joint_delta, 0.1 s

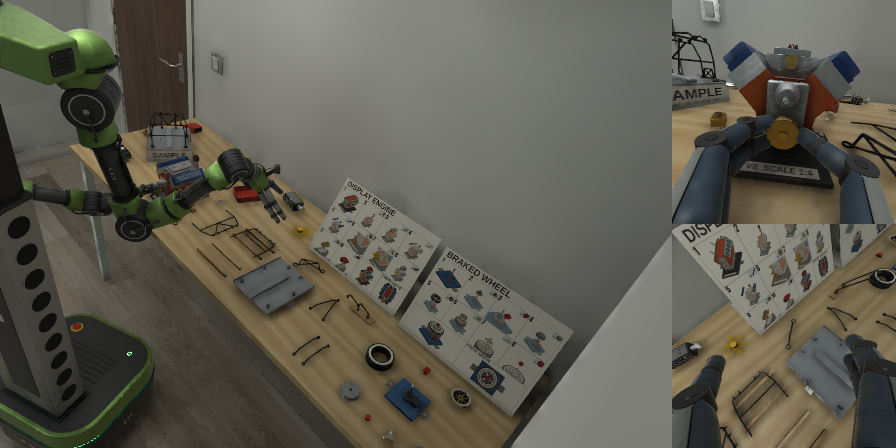R joints 57 5 128 37 -90 95, 401 -606 260, 30 -56 -77, -88 -47 0, 126, tips 0 -75 146, 12 74 147, -12 74 147. L joints -38 -13 80 137 -31 -51, 465 -73 51, 95 -32 -1, -32 -95 0, 23, tips 0 21 143, 12 -20 146, -12 -19 146. Torso joints 657. Base. Camera -744 -1130 1153, 77 22 -60, 38 -91 16

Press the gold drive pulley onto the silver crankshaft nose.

Rt500500500i500500500m500500500 L502501499497498504486t500495499i500505499m500505499 B500500500
